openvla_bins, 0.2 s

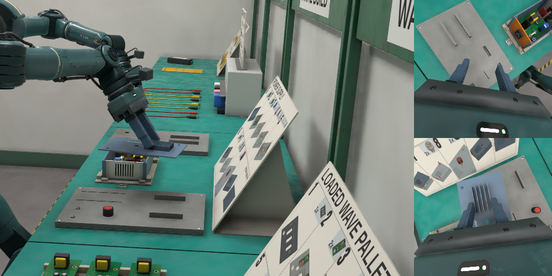R -129 5 1325, 52 85 11, -21 25 -95, 38. L -219 -97 1760, 35 92 -17, -72 15 -67, 60. Base. Camera 508, 5 -96 -27

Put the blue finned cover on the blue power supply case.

122 121 145 130 77 113 67 128 128 128 128 128 128 139 128 128 128
